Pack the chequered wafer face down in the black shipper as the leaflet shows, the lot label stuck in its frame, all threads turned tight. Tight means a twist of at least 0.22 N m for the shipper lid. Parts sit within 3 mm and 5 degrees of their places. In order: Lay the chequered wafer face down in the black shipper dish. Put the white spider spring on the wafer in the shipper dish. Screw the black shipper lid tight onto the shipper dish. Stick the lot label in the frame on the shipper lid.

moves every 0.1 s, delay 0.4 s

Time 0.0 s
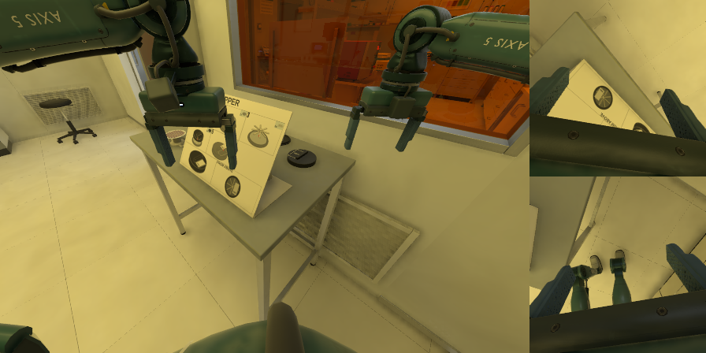C538 R566555347500600499600500493110e605511284 L471550321500600500400500506110e403507291 E504537

hold
R500498500 L500498500
R500494500e500494500 L500494500e500494500
R500488500e500487500 L500488500e500487500
R500482500e500482500 L500482500e500482500
R500477500e499479500 L500477500e501479500
R500475500e499478500 L500475500e501478500
R500477500e500479500 L500477500e500479500
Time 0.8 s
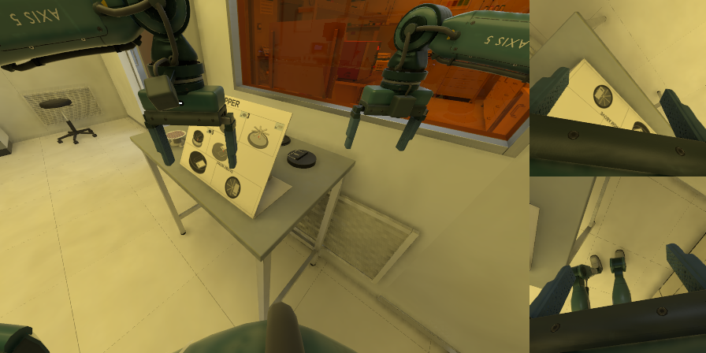C538 R566555347500600499600500493110e605511284 L471549321500600500400500506110e403507291 E504537

R500479500e500479500 L500480500e500479500
R500481500e500480500 L500481500e500480500
R500480500e500480500 L500480500e500480500
R500479500e500480500 L500479500e500480500
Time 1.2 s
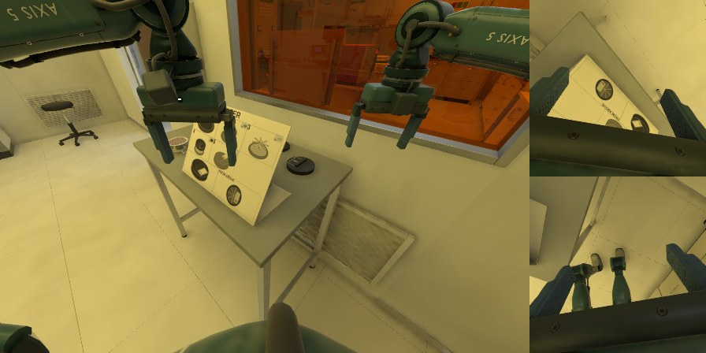C538 R566553347500600499600500493110e605511284 L471548321500600500400500506110e403507291 E504537

R500481500e500481500 L500481500e500481500
R500482500e500481500 L500481500e500481500
R500481500e500480500 L500481500e500481500
R500481500e500480500 L500481500e500480500
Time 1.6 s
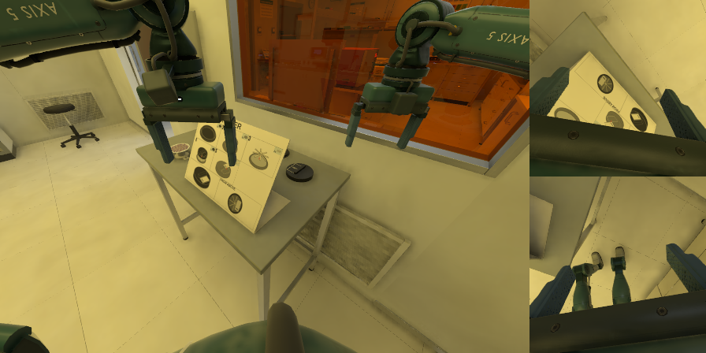C538 R566553347500600499600500493110e604511284 L471548321500600500400500506110e403507291 E504537

R500480500e500480500 L500481500e500480500
R500481500e500481500 L500481500e500481500
R500481500e500481500 L500481500e500481500
R500481500e500481500 L500481500e500481500
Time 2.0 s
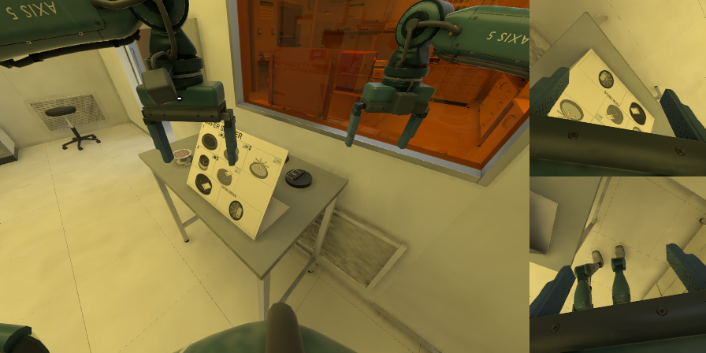C538 R566553347500600499600500493110e604511283 L471548321500600500400500506110e403507291 E504537

R500485500e501482500 L500485500e499482501
R500490500e502486500 L500490500e499485501
hold
hold
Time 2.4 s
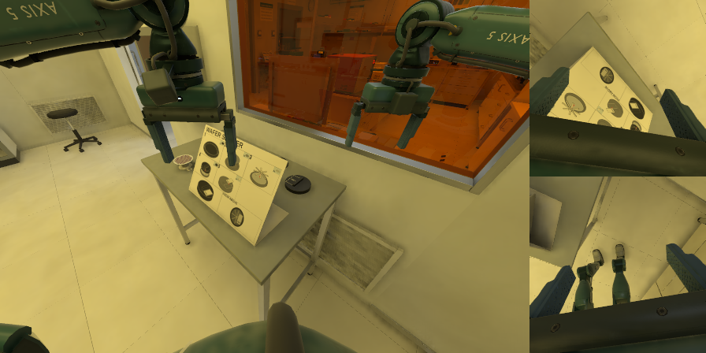C538 R566553347500600499600500493110e604511283 L471548321500600500400500506110e403507291 E504537

hold
hold
hold
hold
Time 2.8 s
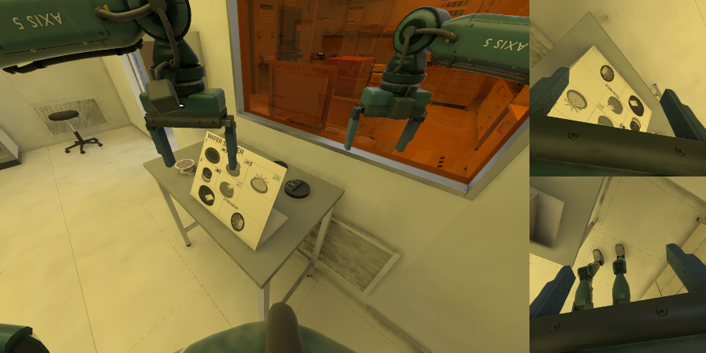C538 R566555347500600499600500493110e605511284 L471550321500600500400500506110e403507291 E504537

B501502500
B502507501
B503512502
B505516502
B507520503
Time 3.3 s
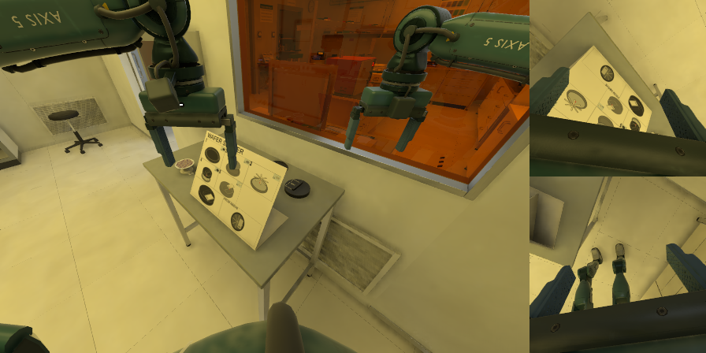C538 R566555347500600499600500493110e605511284 L471550321500600500400500506110e403507291 E504537

B508524503
B508528504
B509531504
B510533505
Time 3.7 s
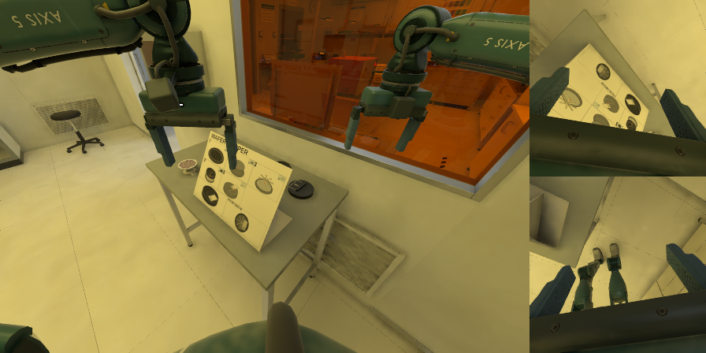C538 R566555347500600499600500493110e605511284 L471550321500600500400500506110e403507291 E504537

B511535505
B511536505
B511537505
B512537505
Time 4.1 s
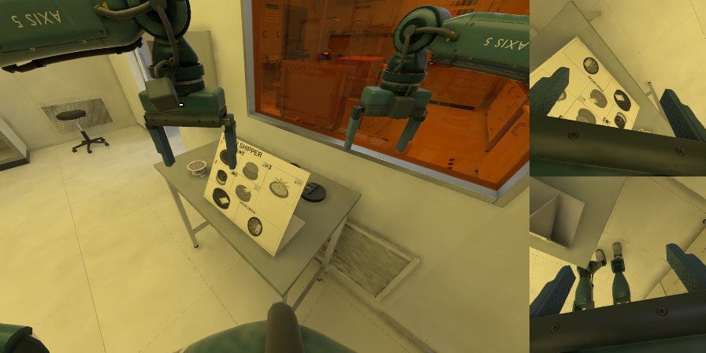C538 R566555347500600499600500493110e605511284 L471550321500600500400500506110e403507291 E504537

B512536505
B511535505
B510534504
B509531504
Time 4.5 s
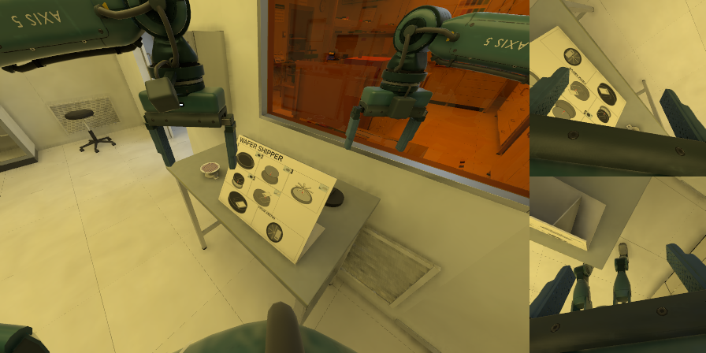C538 R566555347500600499600500493110e605511284 L471550321500600500400500506110e403507291 E504537

B509528504
B508525504
B507521503
B505517502
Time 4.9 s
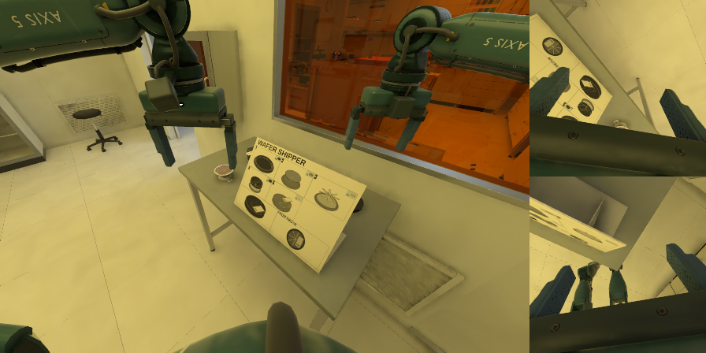C538 R566555347500600499600500493110e603511284 L471550321500600500400500506110e401507291 E504537

B504513502
B502508501
B501503500
B504502500
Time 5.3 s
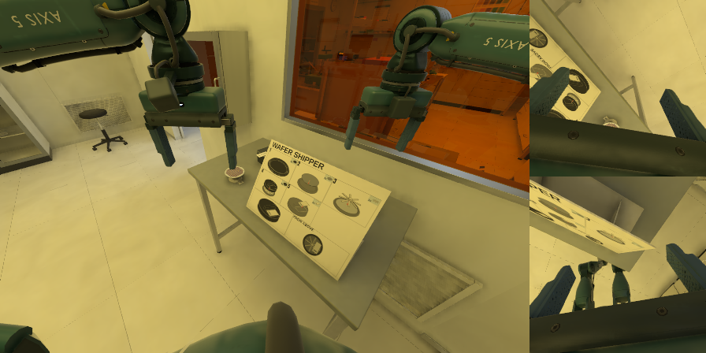C538 R566555347500600499600500493110e605511283 L471550321500600500400500506110e403507291 E504537

B511506501
B519511502
B527516503
B534520504
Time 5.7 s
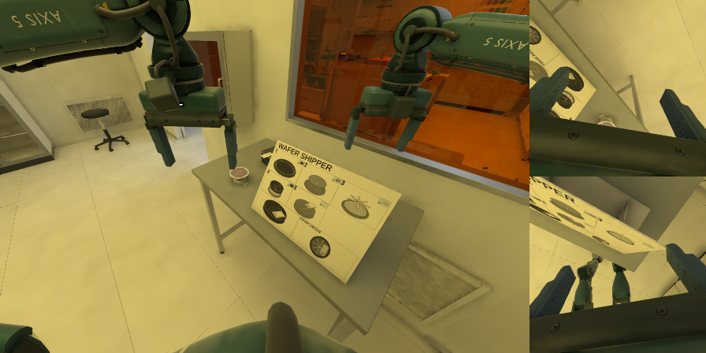C538 R566555347500600499600499493110e605511283 L471550321500600500400500506110e403507291 E504537

B540523504
B546526504
B551529505
B555531505
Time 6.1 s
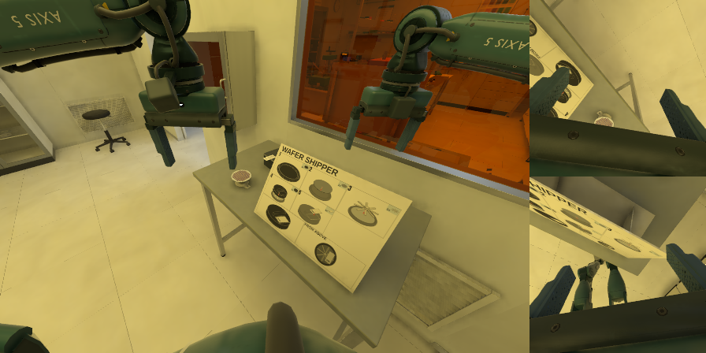C538 R566555347500600500600500493110e605511284 L471550321500600500400500506110e403507291 E504537

B557533506
B559534506
B560534506
B559533506
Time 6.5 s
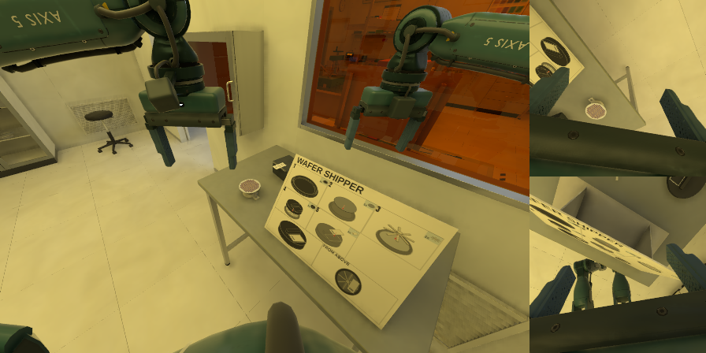C538 R566555347500600500600500493110e605511284 L471550321500600500400500506110e403507291 E504537

B557532506
B555532505
B551529504
B546526504
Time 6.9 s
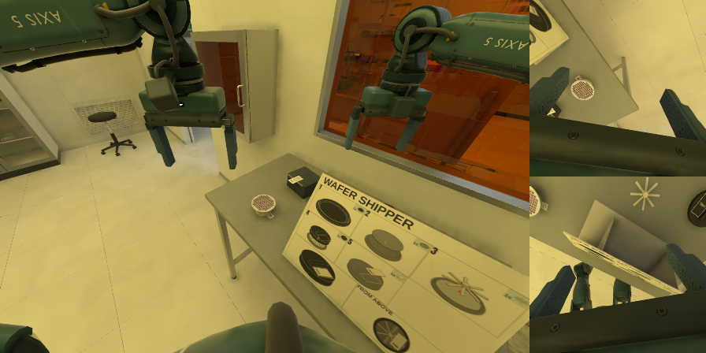C538 R566555347500600499600500493110e605511284 L471550321500600500400500506110e403507291 E504537

B541523504
B534519504
B526515503
B519511502
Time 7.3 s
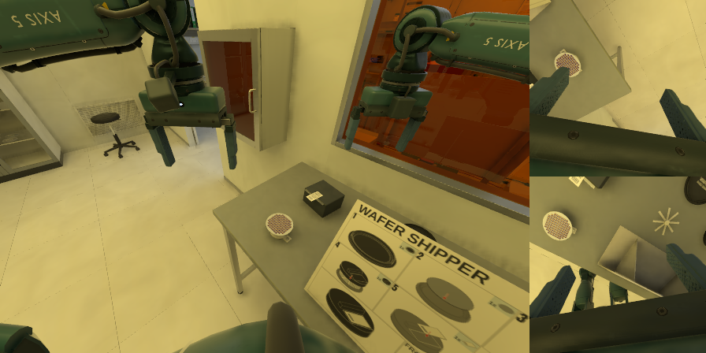C538 R566555346500600499600500493110e605511283 L471550321500600500400500506110e403507291 E504537

B511507501
hold
hold
hold
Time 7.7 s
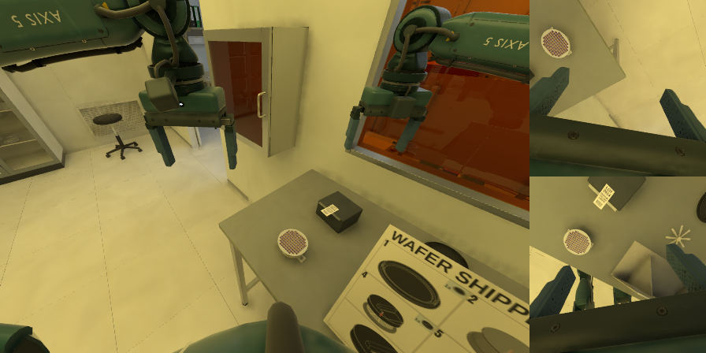C538 R566555346500600499600500493110e605511283 L471550321500600499400500506110e403507290 E504537

hold
hold
hold
hold
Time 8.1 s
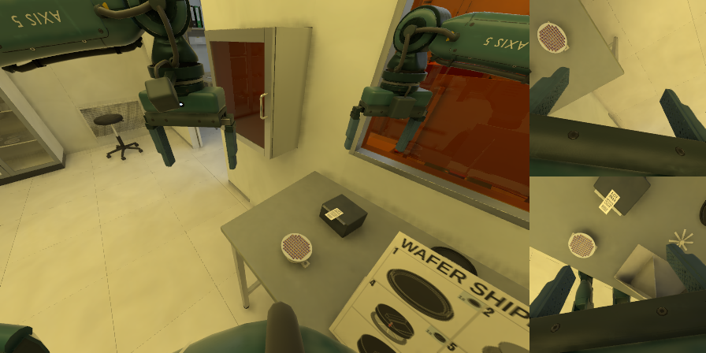C538 R566555347500600499600500493110e605511284 L471550321500600500400500506110e403507291 E504537

hold
E488504
E462513
E429524
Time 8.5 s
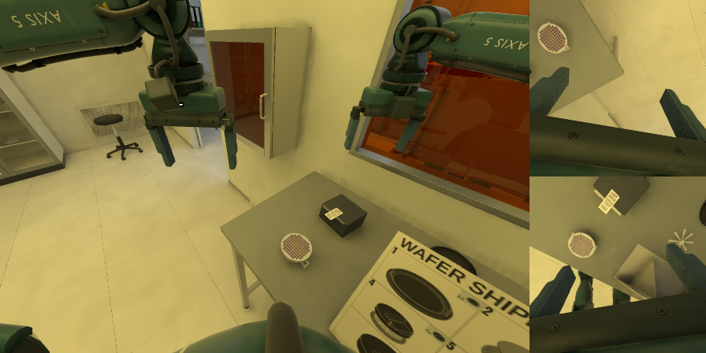C538 R566555347500600499600500493110e605511284 L471550321500600500400500506110e403507291 E504537

E401534
E387539
E392537
E415529
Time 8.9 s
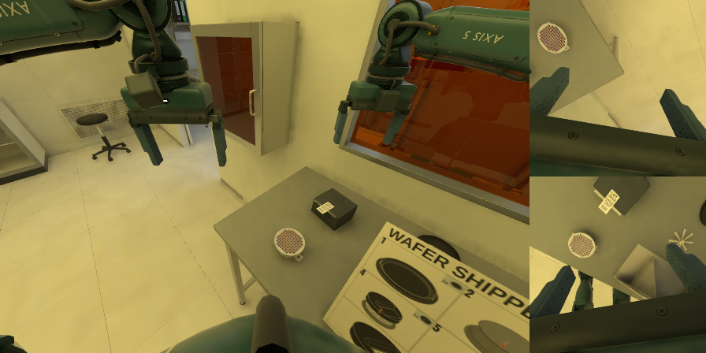C540 R556554352500600499600500502110e600510292 L463549318500600500400500497110e398506282 E499539

hold
hold
hold
hold
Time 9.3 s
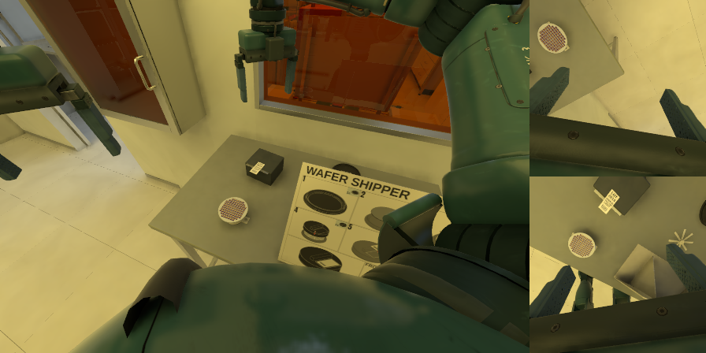C549 R495551364501600500589500546110e561507331 L427546293500600500412500453110e385503232 E473548

hold
hold
hold
L507509505500493500500
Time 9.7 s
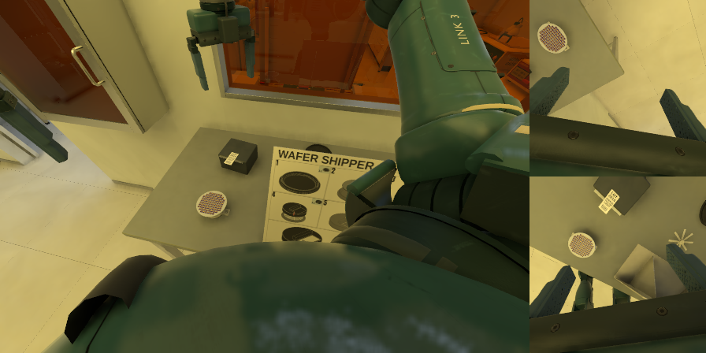C551 R479550363501600500583500556110e549506337 L420545284500600500418500443110e385502219 E466551

L514521510500486500500
L521534517500479500500
L526544522500472500500
L528549524500470499500e512504534
L528550525501470499500e515506536
L527549526501471500500e517510538
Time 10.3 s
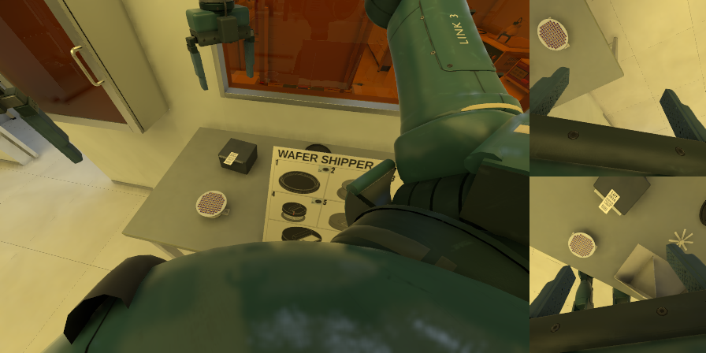C551 R479550363501600500582500557110e549506338 L423549286500600500424500435110e386502221 E466551

L526549526500471500500e520512539
L525549527500472499500
L524550528501471499500
L523550529501472500500
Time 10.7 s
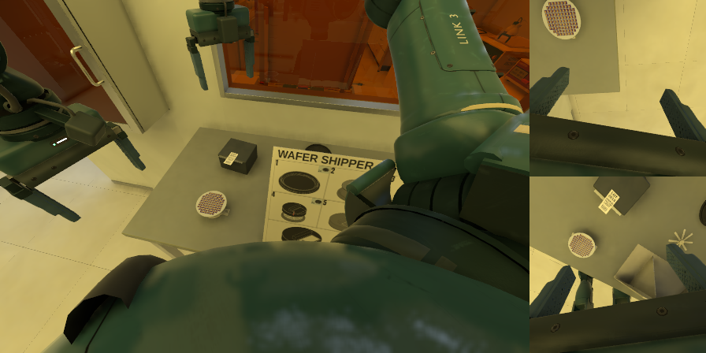C551 R479550363501600500582500557110e549506337 L433567295500600499454499411110e391504236 E466551

L523550529500472500500
L522550530500473500500
L520548529501474500500
L515541523501480500500
